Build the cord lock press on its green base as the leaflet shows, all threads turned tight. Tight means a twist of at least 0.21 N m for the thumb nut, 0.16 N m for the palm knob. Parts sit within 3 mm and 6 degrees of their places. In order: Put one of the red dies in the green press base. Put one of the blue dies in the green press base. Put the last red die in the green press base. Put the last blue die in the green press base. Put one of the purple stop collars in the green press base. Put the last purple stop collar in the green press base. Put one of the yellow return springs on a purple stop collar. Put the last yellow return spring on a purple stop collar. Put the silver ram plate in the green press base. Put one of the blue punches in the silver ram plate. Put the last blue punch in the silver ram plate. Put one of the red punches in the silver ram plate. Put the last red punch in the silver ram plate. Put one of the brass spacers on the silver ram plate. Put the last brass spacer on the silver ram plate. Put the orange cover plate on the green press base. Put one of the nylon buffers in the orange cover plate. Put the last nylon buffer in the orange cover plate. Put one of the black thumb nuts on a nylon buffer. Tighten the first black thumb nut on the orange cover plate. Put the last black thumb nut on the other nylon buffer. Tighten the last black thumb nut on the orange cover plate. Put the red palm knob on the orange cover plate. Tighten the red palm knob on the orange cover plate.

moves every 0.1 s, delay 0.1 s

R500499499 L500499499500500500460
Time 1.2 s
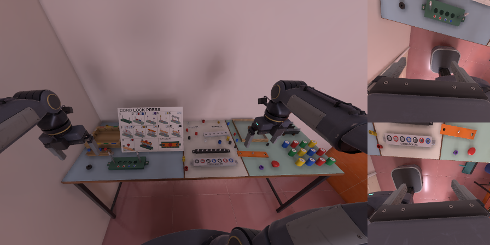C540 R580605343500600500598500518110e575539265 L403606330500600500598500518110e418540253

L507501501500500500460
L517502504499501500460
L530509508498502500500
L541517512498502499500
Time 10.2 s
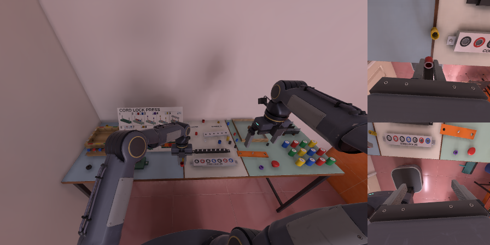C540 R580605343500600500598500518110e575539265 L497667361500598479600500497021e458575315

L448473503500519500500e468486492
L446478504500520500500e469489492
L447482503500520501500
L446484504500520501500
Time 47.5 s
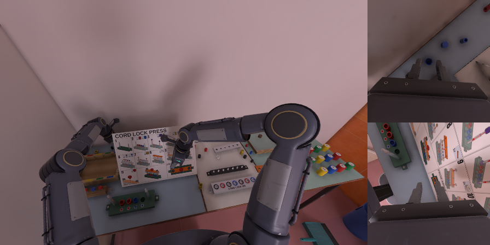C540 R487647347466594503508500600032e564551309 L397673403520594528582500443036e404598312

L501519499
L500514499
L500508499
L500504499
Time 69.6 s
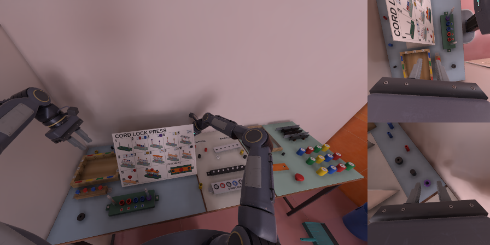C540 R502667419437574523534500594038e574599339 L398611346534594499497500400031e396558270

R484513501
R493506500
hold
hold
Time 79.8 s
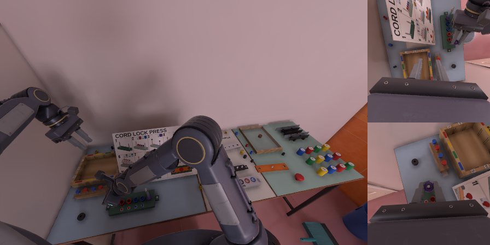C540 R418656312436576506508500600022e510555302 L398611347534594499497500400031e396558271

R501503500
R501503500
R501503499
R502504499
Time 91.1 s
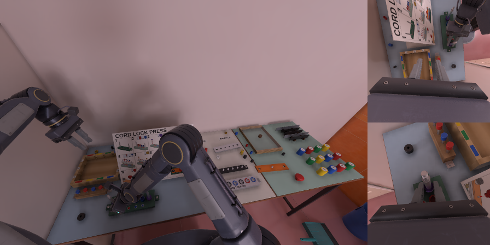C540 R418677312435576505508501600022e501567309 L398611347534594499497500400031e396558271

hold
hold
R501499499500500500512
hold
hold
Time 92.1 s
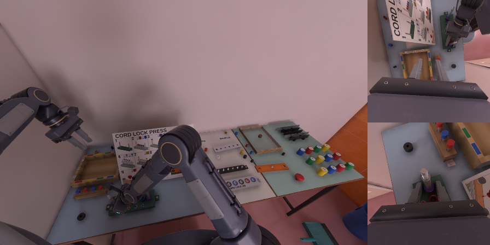C540 R418677312436576505508501600034e500568309 L398611347534594499497500400031e396558271

R501457499
R502449499
R508447499
R517455499
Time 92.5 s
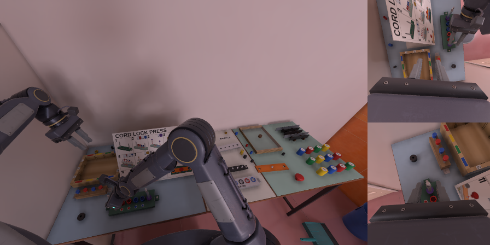C540 R418660312435576505508500600034e507558305 L398611347534594499497500400031e396558271

R534470501500501499500
R550484503500503498500
R559493507500505498500
R558496510499506497500
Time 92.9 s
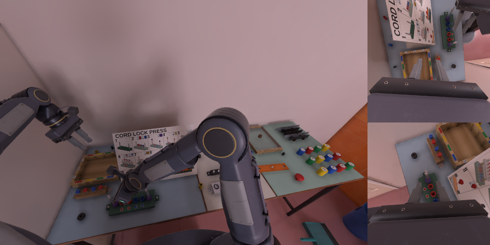C540 R434649313437577507511500599034e522548300 L398611347534594499497500400031e396558271

R559498515499507496500
R557500518499508495500
R557502521499510494500
R558502524499512494500
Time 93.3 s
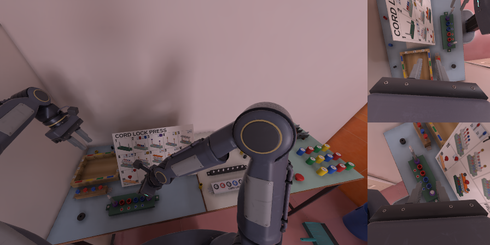C540 R457649319442581512522501598034e539543298 L398611347534594499497500400031e396558271

R557503526498512494500
R555505526498512493500
R554506527498513493500
R554505528497513493500
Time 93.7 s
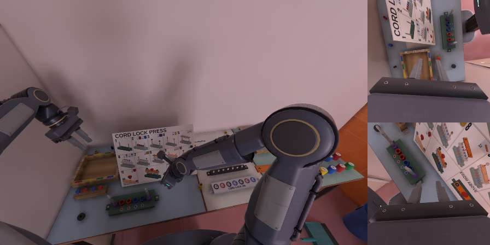C540 R480650330453586519538501592034e552541294 L398611347534594499497500400031e396558271

R554505528497513493500
R555505528497514493500
R554505527497514494500
R554505527496513494500
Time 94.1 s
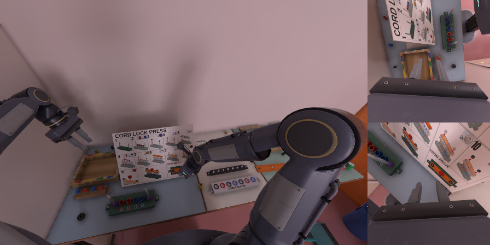C540 R502653341465591523555500583034e559541291 L398611347534594499497500400031e396558271

R555505527496513494500
R555505528496513494500
R554505527495513495500
R554505526495513495500
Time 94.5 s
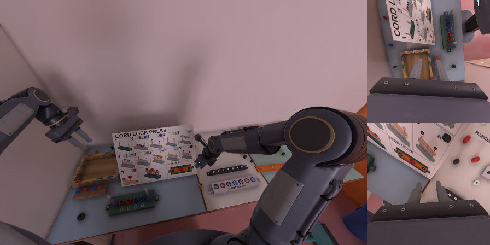C540 R524655353476594522570501572034e563542292 L398611347534594499497500400031e396558271

R553504526495513495500
R555505526495513495500
R554505526495513495500e499509519
R552505525495513496500e499510521
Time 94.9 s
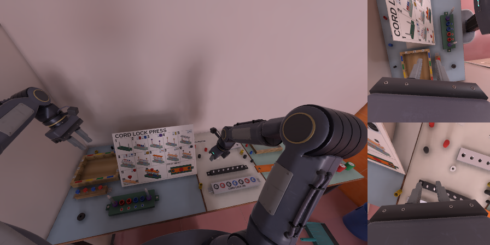C540 R546657364486597518582501558034e566545297 L398611347534594499497500400031e396558271

R552504525494513496500
R554505526494514496500
R553505525494513497500
R552505524494513497500
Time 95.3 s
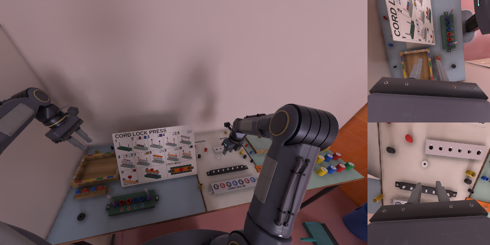C540 R568659374494599511591501541034e566550306 L398611347534594499497500400031e396558270

R553507525494513497500
R549508524495512498500
R544509521495510498500
R538510517496508499500
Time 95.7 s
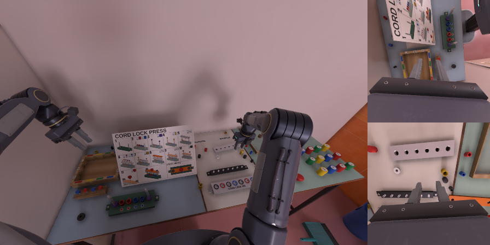C540 R589662385499600503597501524034e570560318 L398611346534594499497500400031e396558270

R527511512498505499500
R517509507499503499500
R507505503
hold
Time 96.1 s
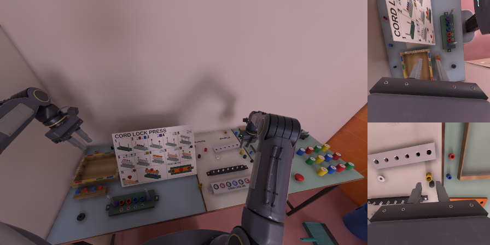C540 R599667389500600499598500518034e573570325 L398611346534594499497500400031e395558270

hold
R500499499
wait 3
R499499499
hold
hold
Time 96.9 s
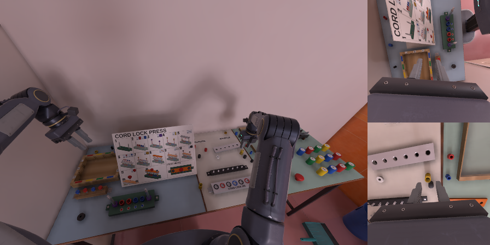C540 R599667389500600500598500518034e573571326 L398611346534594499497500400031e396558270

hold
R499509500
R498519500
R498526500
R499524499
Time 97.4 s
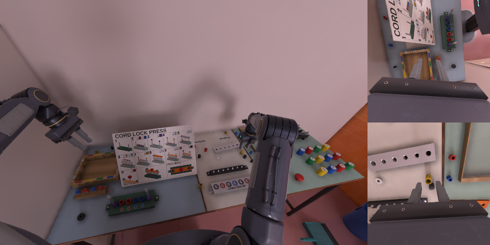C540 R599671390500600500598500518034e573573327 L398611346534594499497500400031e396558270

R500517499
R500510499
R500504499
hold
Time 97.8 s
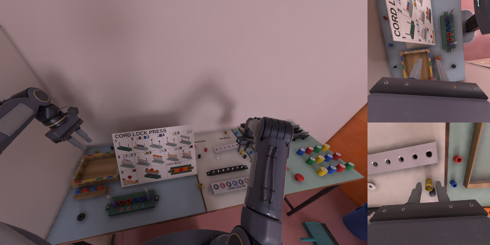C540 R598678390500600500598500518034e574576329 L398611346534594499497500400031e396558270

hold
R500499500500500500466
hold
hold
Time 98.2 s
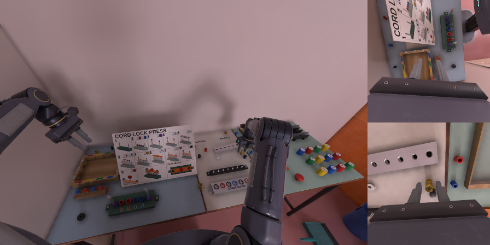C540 R598679390500600500598500518034e574577329 L398611346534594499497500400031e396558270

hold
hold
hold
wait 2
R499488498
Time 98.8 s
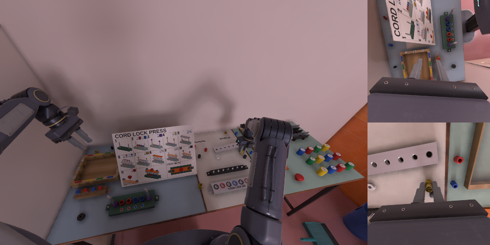C540 R598679390500600499598500518017e574577329 L398611346534594499497500400031e396558270

R496476497
R485465491
R472463485
R462466480
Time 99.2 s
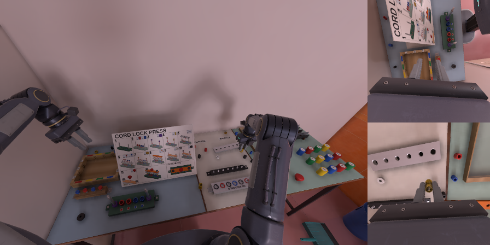C540 R594669387500600500598500518017e572571326 L398611346534594499497500400031e395558270

R458471478
R454476476
R452480475
R451485474
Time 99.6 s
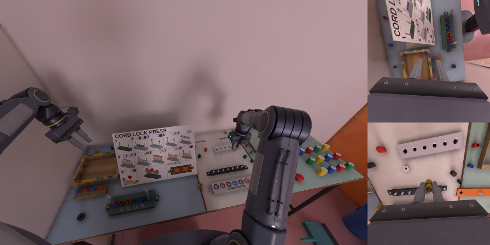C540 R576658379500600500598500518017e565557316 L398611346534594499497500400031e396558270

R452487474e481481479
R451489474
R450490474
R450491474
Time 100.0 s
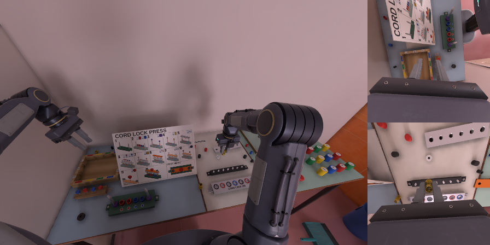C540 R556653368500600500598500518017e558548307 L398611347534594499497500400031e396558270

R450491474
R449491474
R451491474
R451491474
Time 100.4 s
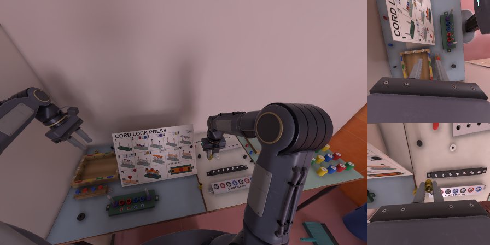C540 R535649358500600500598500518017e552543299 L398611347534594499497500400031e396558271

R451491474
R451492474
R451492474
R452491474
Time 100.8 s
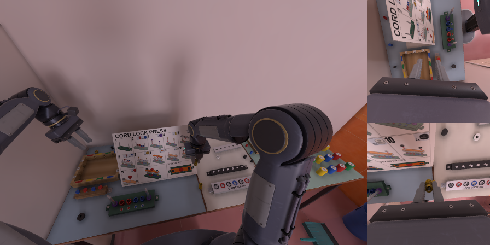C540 R514646348500600500598500518017e546541294 L398611347534594499497500400031e396558271

R451491474
R450491474
R450491473
R451492474
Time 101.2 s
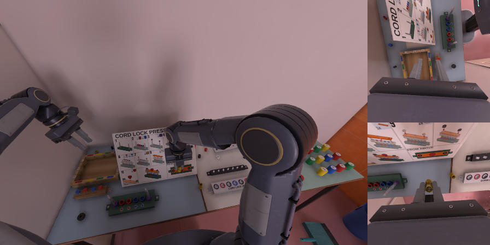C540 R494643337500600500598500518017e539540290 L398611347534594499497500400031e396558271

R451493474e472502490
R452494474
R453496475
R458499478
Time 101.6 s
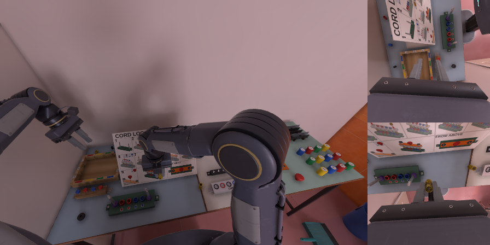C540 R473640327500600499598500518017e528541286 L398611347534594499497500400031e396558271

R465502481
R475504486
R484506491
R494504496
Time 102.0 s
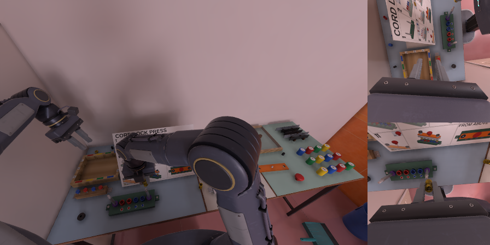C540 R460641320500600499598500518017e518543284 L398611347534594499497500400031e396558271

hold
R501499499
hold
R501501499
R501507499
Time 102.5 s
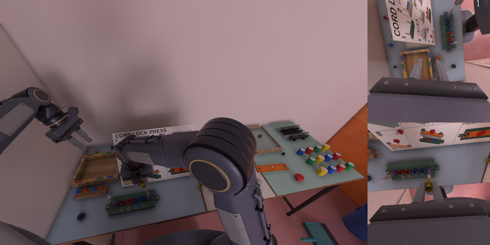C540 R458642319500600499598500518017e516544284 L398611347534594499497500400031e396558271

R502514499
R502516499
R502514499501500500500
R501513499
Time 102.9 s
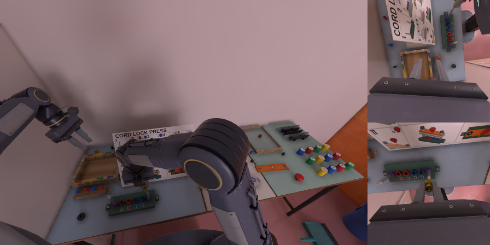C540 R458647319500600499598500518017e514545285 L398611347534594499497500400031e396558271

R501515499
R502516499
R502517500
R501523500
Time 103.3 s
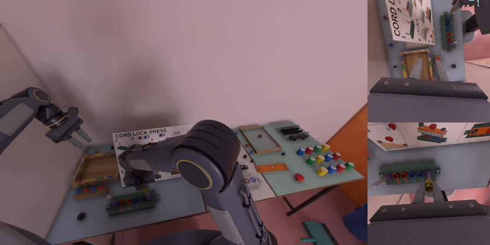C540 R459654319500600500598500518017e512547286 L398611347534594499497500400031e396558271

R501530499
R501531499
R501528499
R501520499
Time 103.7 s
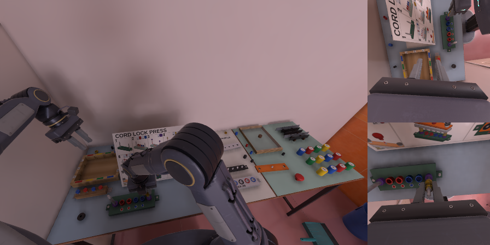C540 R459666319500600500598500518017e506551290 L398611347534594499497500400031e396558271

R501514499
R501506499
hold
hold
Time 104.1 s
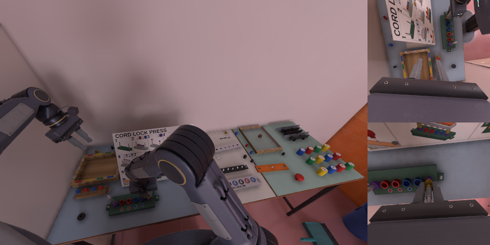C540 R459671319500600500598500518017e503554291 L398611347534594499497500400031e396558271

R501499499500500500512
hold
hold
hold
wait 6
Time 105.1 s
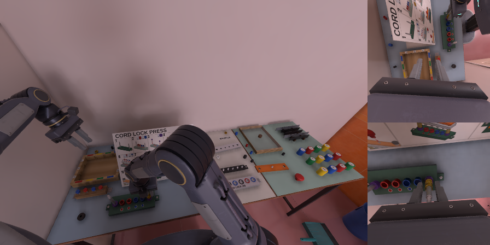C540 R459671319500600500598500518029e503554291 L398611347534594499497500400031e396558271

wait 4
R502500500
hold
hold
hold
R501487499 L510499499500497501500
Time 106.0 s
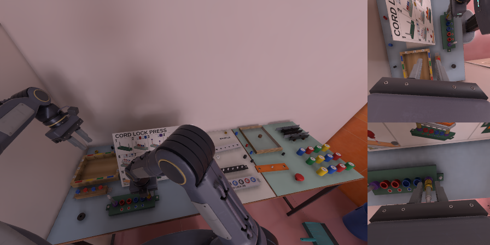C540 R459671319500600500598500518029e503554292 L398611347534594499497500400031e396558271

R501473499 L520499498500492502500
R501458499 L533503497500487504500
R503451501 L540509496500484506500
R515453510 L545515496499483507500
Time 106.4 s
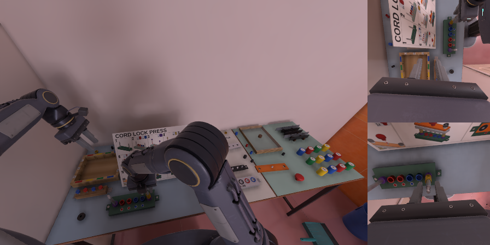C540 R459659319500600500598500518029e508549289 L407612346530595503510500400031e399554267

R529460520 L546517496499482507500
R540472529 L546518496498481506500
R544480532 L546518496498481506500e510494501
R547487533 L546519495497481506500
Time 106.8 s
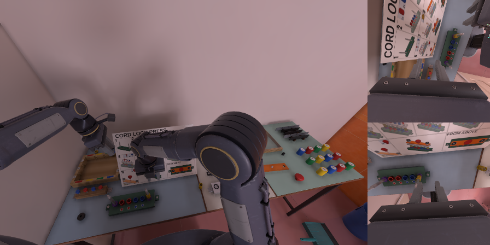C540 R470644328500600500598500518029e521543288 L425620345520598507535500406031e406548264

R548491533 L546520495497481505500
R547496532 L546519495497481505500
R547499533 L545519495497481505500
R548500534 L546519494496481505500
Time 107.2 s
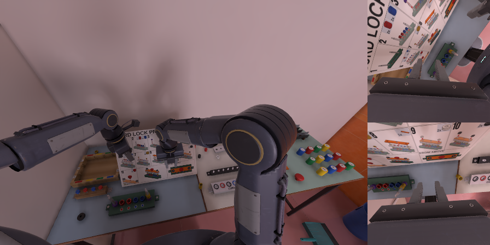C540 R489641342500600500598500518029e533541292 L444628343510599507558500419031e410547268

R547500534 L546519494496481504500
R547501534 L547519494495481504500
R547501533 L546519494495481504500
R547501533 L546519493495481504500
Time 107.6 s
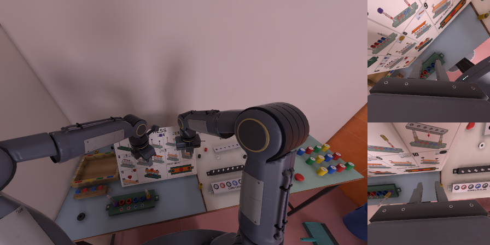C540 R509642356500600500598500518029e541542297 L462636341502600502578500437031e417548279

R547501534 L546520493495481503500
R547502534 L547520493494481503500
R547502534 L547519494494481502500
R546503533 L547519493494481502500
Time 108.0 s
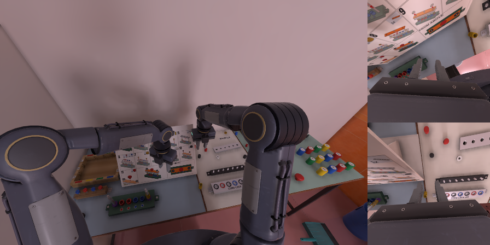C540 R528643370500600500598500518029e547545303 L481645338497600494592500460031e430551291

R545505531e507515522 L546519493494481501500e533516526
R539507527500500500500 L546519493494482501500e533518524
R531508523 L546519493494482501500e534519521
R523508516 L546520493494482500500e535520519
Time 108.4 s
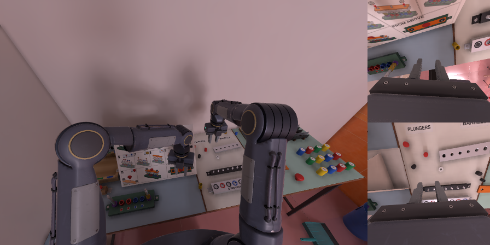C540 R545645383500600499598501518029e550551312 L501653336497599484599500486031e444558302

R514508509 L545521494495482500500e533521517
R506505504 L541520494495484499500
L533518495496487499500
L523516496497490499500
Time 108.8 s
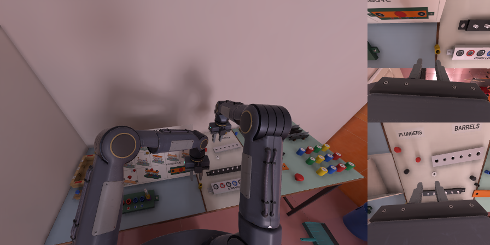C540 R551649387500600500598501518029e552555316 L518662333502597476600500510031e458566309

L515513497499494499500
L506507498500497499500
L502502499
hold
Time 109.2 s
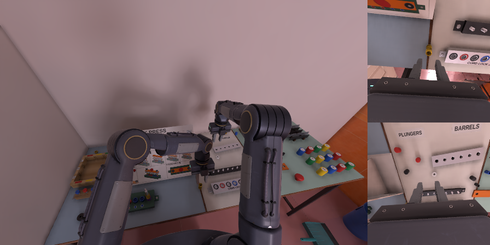C540 R551648387500600500598500518029e552555316 L524667333504597475598500518031e464571311

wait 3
R498498499 L498499499
hold
hold
R499499498
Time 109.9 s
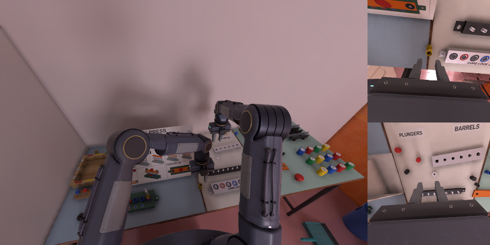C540 R550648387500600500598500518029e552555316 L524666333505597475598500518031e463571311

hold
L499501499
R499499499 L499509499
L499519500
L499524500
L499523500
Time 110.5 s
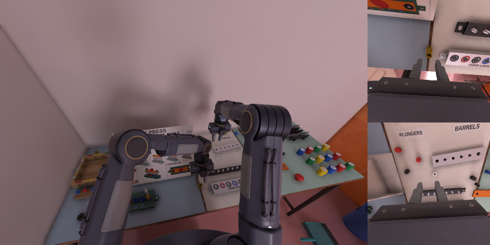C540 R550648386500600500598500518029e552555316 L524670333505597475598500518031e464573312

L499518499500500500500
L499511499
hold
hold
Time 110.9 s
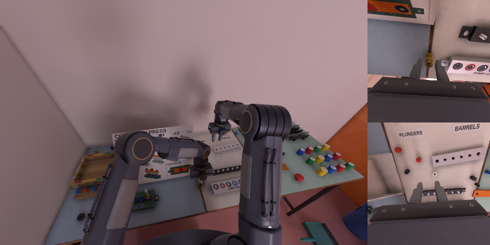C540 R550648386500600500598500518029e552555316 L524678333504597474598500518031e466577314

hold
L499500499500500500469
hold
hold
hold
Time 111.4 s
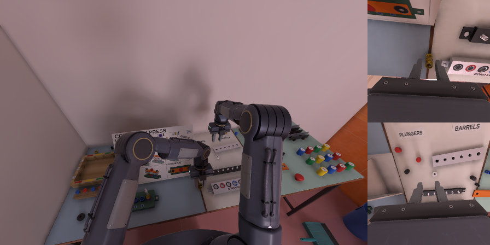C540 R550648386500600500598500518029e552555316 L524678333504597474598500518031e466577314

L500499499
hold
hold
hold
